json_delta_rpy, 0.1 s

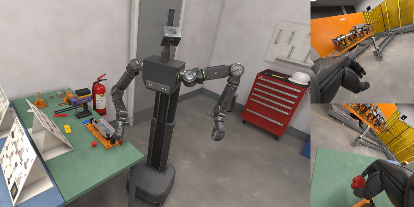R 411 -114 73, 0 0 -100, 92 39 0, 17, tips 13 17 104, 13 57 105, 5 36 57, -8 34 51, -17 33 46. L 189 481 223, 37 -16 -91, -76 -61 -20, 18, tips 12 -24 105, 17 -55 105, 3 -54 105, -10 -55 102, -23 -56 92. Base. Camera 1304 507 1009, -80 -35 -49, -44 89 10

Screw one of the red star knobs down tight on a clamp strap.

{"right": {"position": {"x": 0.1, "y": 0.1, "z": 4.1}, "grip": 0.02, "thumb": {"thumb_x": 0.9, "thumb_y": 2.0, "thumb_z": 0.0}, "index": {"index_x": 0.9, "index_y": -1.9, "index_z": -1.0}, "little": {"little_x": -0.2, "little_y": 1.0, "little_z": -0.1}}, "left": {"grip": 0.23}}
